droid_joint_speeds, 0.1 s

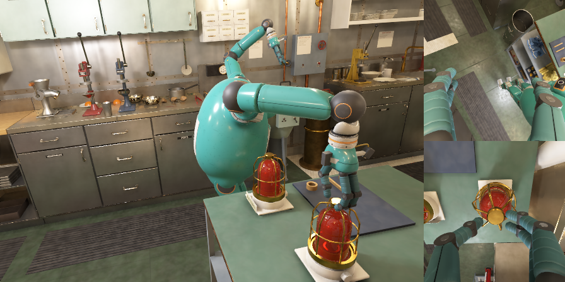R joints 84 129 -89 74 -67 90 -142, 175 -733 218, 0 1 -100, 24 -97 -1, 38, tips 0 -28 146, 12 27 147, -12 27 146. L joints 79 120 -30 97 -47 102 -84, 310 423 438, 34 -28 -90, -29 -94 18, 126, tips 0 75 145, 12 -74 147, -12 -74 147. Torso joints 477. Base. Camera -107 -1308 617, -2 93 -37, 100 0 -6

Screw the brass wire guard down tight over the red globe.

[-0.01, -0.02, 0.00, -0.01, 0.00, 0.00, -0.08, 0.70, 0.000, 0.000, 0.000, 0.000, 0.000, 0.000, 0.000, 0.000, 0.000, 0.00, 0.00, 0.01, 0.00, 0.00, 0.00, 0.01, 0.00, 0.000, 0.000, 0.000, 0.000, 0.000, 0.000, 0.000, 0.000, 0.000, 0.000, 0.000, 0.000, 0.00]
